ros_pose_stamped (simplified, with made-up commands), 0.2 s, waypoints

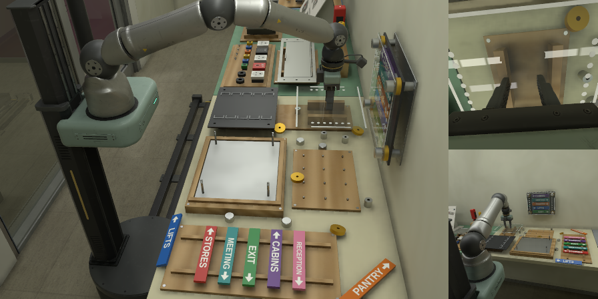R 720 131 48, 0 0 -100, -1 -100 0, 45. Base. Camera 605 -1139 786, -15 79 -59, 99 14 -7
pose: {position: {x: 0.7203, y: 0.1310, z: 0.0480}, orientation: {x: 1.000, y: -0.003, z: -0.002, w: 0.000}}
gripper: {position: 0.0446}
base: {forward: 0.0000, left: 0.0000, turn_left: 0.000}

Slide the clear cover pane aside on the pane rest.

pose: {position: {x: 0.7234, y: 0.1349, z: 0.0470}, orientation: {x: 1.000, y: -0.003, z: -0.002, w: 0.001}}
gripper: {position: 0.0448}
